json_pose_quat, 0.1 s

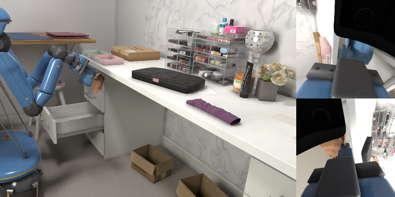R 547 -233 756, 85 0 -53, 53 -1 85, 3. L 547 -110 754, 85 -1 -53, -53 1 -85, 3. Base. Camera 1 -1637 1126, 52 79 -32, 85 -53 6
{"right": {"position": [0.547, -0.233, 0.756], "rotation": [0.343, 0.621, 0.615, 0.344], "gripper": 0.003}, "left": {"position": [0.547, -0.110, 0.754], "rotation": [0.338, -0.614, 0.624, -0.344], "gripper": 0.003}, "base": [0.000, 0.000, 0.000]}

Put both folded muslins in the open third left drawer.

{"right": {"position": [0.543, -0.223, 0.744], "rotation": [0.325, 0.631, 0.626, 0.325], "gripper": 0.004}, "left": {"position": [0.543, -0.100, 0.741], "rotation": [0.322, -0.626, 0.631, -0.325], "gripper": 0.004}}
